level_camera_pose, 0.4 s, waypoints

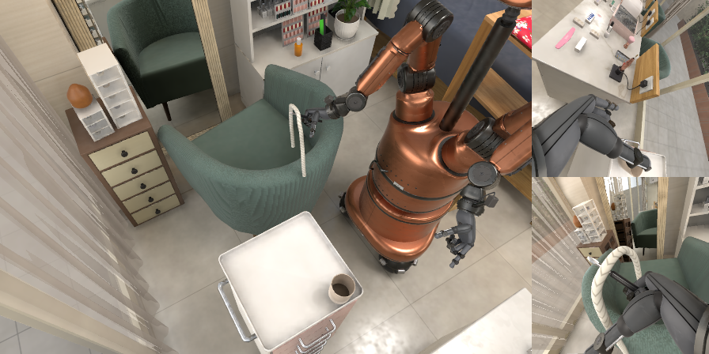R 98 1011 852, -64 50 -59, -47 35 81, 50, tips 14 -25 96, 19 38 45, 4 37 42, -10 36 43. L 441 922 364, -84 20 -51, -49 -68 54, 61, tips 13 11 103, 13 -89 104, 5 -36 62, -8 -34 56. Camera 1971, -2 84 54, 100 3 0
R524753463436550441453535581050t500500500i500500500m500500500r500500500 L610731341416520449451432554061t500500500i500500500m500500500r500500500

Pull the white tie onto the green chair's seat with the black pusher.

R519744469440550438447533578050t501500500i500501499m500501500r500501500
